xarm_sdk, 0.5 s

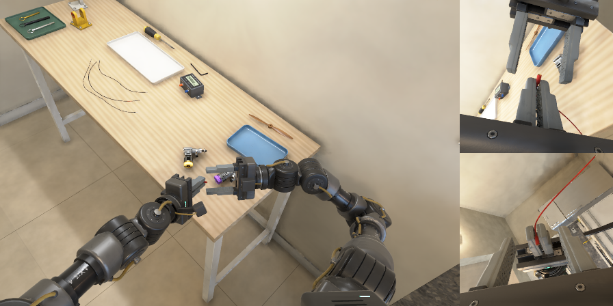R 488 -294 172, 66 75 1, -33 30 -90, 55. L 504 -271 173, 13 -92 -36, -33 30 -90, 4. Camera 173 109 920, 35 -53 -77, -77 -63 9
right.set_servo_cartesian([487.8, -294.1, 171.5, -89.3, 26.4, -41.4])
right.set_gripper_position(422)
left.set_servo_cartesian([504.3, -270.8, 173.3, -112.0, -15.1, -165.8])
left.set_gripper_position(28)

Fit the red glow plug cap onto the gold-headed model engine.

right.set_servo_cartesian([478.8, -308.8, 170.9, -90.6, 28.6, -42.2])
left.set_servo_cartesian([504.3, -270.8, 173.4, -112.0, -15.2, -165.7])
left.set_gripper_position(0)
